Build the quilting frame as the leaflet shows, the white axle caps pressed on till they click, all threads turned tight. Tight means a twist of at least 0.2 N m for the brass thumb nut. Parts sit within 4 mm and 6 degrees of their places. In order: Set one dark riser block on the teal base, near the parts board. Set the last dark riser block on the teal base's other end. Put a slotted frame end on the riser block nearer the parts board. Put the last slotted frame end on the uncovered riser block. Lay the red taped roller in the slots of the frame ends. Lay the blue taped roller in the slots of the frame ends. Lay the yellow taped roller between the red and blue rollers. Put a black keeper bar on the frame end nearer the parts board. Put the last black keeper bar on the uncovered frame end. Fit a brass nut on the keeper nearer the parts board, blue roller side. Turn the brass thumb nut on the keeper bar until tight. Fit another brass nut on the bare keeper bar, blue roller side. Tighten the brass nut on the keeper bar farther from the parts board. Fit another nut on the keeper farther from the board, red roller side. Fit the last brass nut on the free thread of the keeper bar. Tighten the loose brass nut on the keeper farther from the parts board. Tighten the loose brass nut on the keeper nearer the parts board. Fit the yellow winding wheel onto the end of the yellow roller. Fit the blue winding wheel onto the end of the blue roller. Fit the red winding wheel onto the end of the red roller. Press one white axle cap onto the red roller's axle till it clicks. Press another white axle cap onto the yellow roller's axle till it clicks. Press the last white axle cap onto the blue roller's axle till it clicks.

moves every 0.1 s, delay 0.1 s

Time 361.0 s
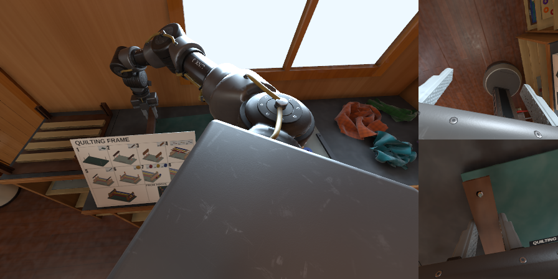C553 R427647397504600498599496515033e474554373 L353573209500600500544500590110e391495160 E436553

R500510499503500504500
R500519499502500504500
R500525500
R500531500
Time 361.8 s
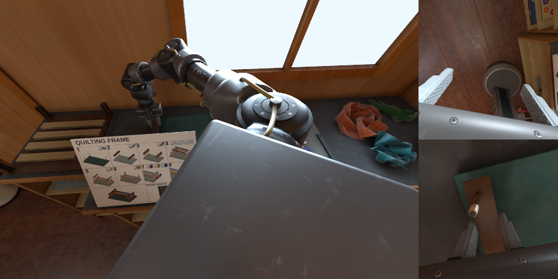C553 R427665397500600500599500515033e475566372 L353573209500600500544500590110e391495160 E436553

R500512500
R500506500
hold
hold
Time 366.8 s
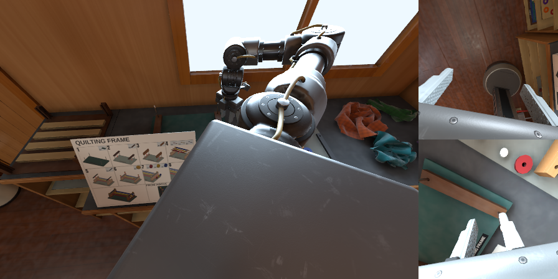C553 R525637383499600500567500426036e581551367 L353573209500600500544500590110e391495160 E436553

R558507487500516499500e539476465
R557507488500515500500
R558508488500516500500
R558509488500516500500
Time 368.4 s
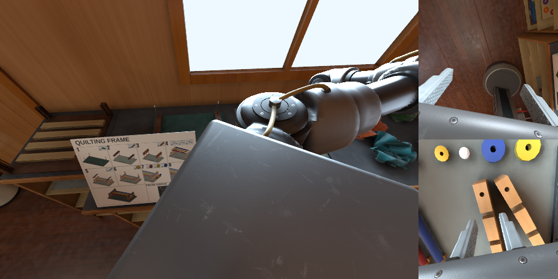C553 R595652368500600500507500400036e613545322 L353573209500600500544500590110e391495160 E436553

hold
R497505500
R494511500
R493520500
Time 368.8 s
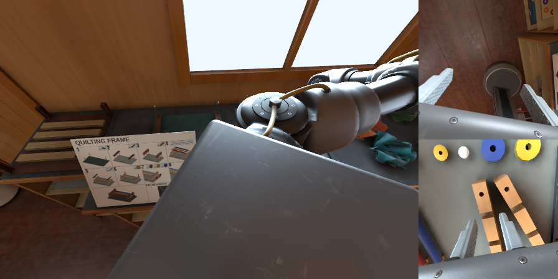C553 R595654368500600500507500400036e613545323 L353573209500600500544500590110e391495160 E436553

R494525500
R497523500
R499517500
R500508500
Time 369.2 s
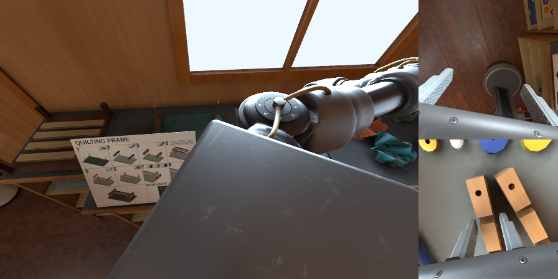C553 R593662368500600500507500400036e612552325 L353573209500600500544500590110e391495160 E436553

hold
hold
R500500500500500500464
hold
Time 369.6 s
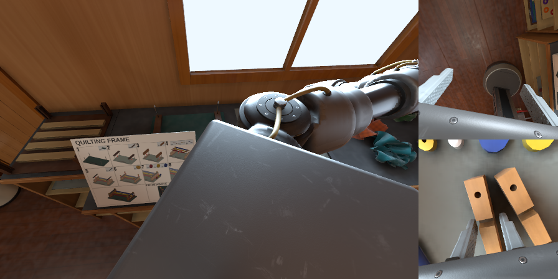C553 R593664368500600500507500400034e612553326 L353573209500600500544500590110e391495160 E436553

hold
hold
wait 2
R500490501
R501480504e502488498
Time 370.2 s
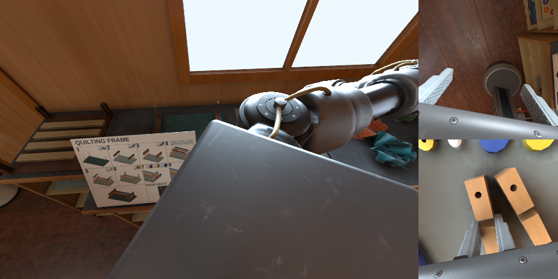C553 R593664368500600500507500400022e612553326 L353573209500600500544500590110e391495160 E436553

R502467515e499480503
R503461527e495478511
R505466542
R505477552
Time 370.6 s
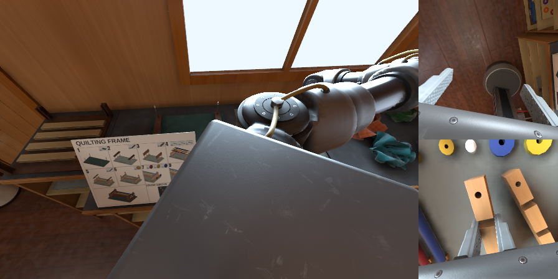C552 R594651376500600500507500400022e610545331 L353573209500600500544500590110e391495160 E436553

R504483560
R502487560
R499487560
R496487558501498500500
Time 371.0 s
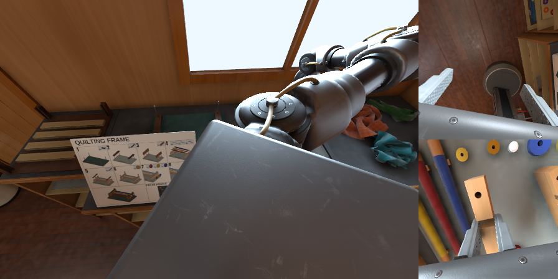C553 R595645395500600499507499400022e602543343 L353573209500600500544500590110e391495160 E436553

R491486557501495499500
R486487553501490499500
R482488545500485500500
R482490534500481500500
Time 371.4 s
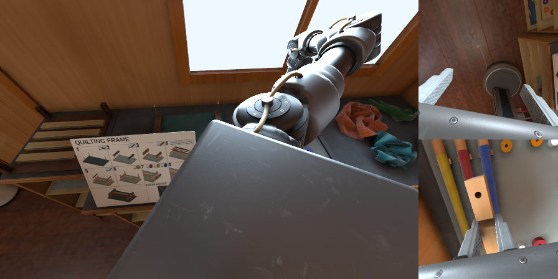C553 R591639420500600500517500401022e582544366 L353573209500600500544500590110e391495160 E436553

R483492523500480500500
R482493517501479500500
R480493513501479500500
R478493510500479500500
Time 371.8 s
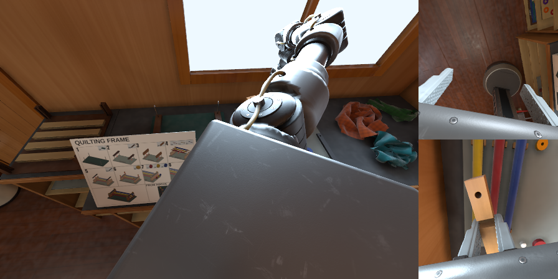C553 R584636430500600500544500410022e573545372 L353573209500600500544500590110e391495160 E436553

R477493508500480500500
R474494505500480501500
R472494502500479501500
R471494499500479501500
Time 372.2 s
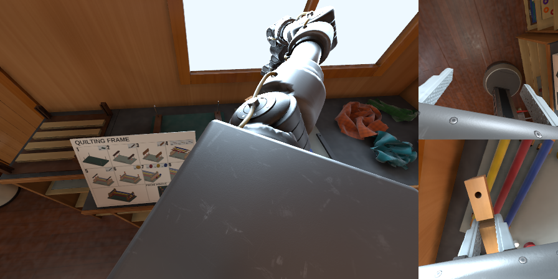C553 R576634433501600500565500424022e571545373 L353573209500600500544500590110e391495160 E436553

R470494496500479500500e500500500
R468494494500480500500
R465494491499480501500
R464495488499480500500
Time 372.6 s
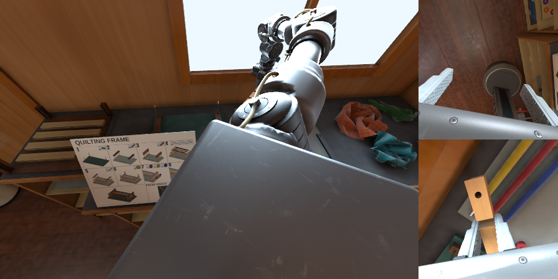C553 R564633432501600501584500446022e570544374 L353573209500600500544500590110e391495160 E436553

R462496485500480500500
R460496482500479501500
R457496479499479501500e497494501
R457497477499479501500e494495503
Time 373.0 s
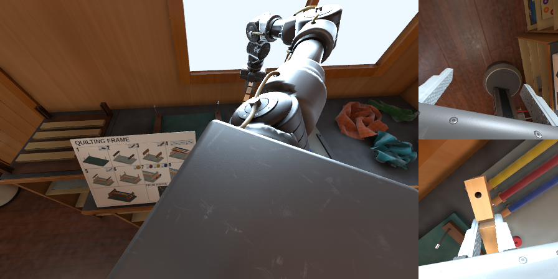C553 R547631425500600501597500475022e571542373 L353573209500600500544500590110e391495160 E436553

R454500475499479500500e493498504
R455502474500480500500
R463503477499485500500
R474502483499489501500
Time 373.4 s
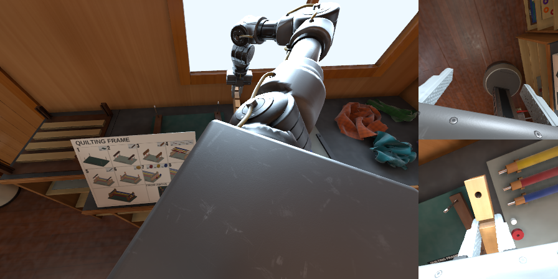C553 R531632417501600501600499500022e569542374 L353574209500600500544500590110e391495160 E436553

R487500491499494501500
hold
R500499499
hold
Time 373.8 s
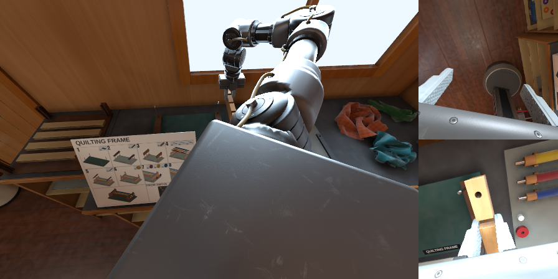C553 R524632413500600500599500510022e568543375 L353574209500600500544500590110e391495160 E436553

hold
R493499498
R486500497500501500500
R478500496
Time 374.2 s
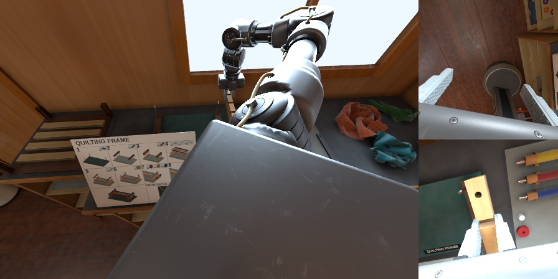C553 R522632412500600500599500510022e567544375 L353573209500600500544500590110e391495160 E436553

R475500496500501499500
R477500496
R483500497
R492499498
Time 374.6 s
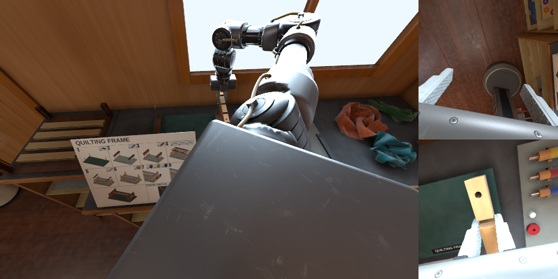C553 R514633411501600501600499509022e562548378 L353574209500600500544500590110e391495160 E436553

R498499498
R501502499
R501504499
R500506500
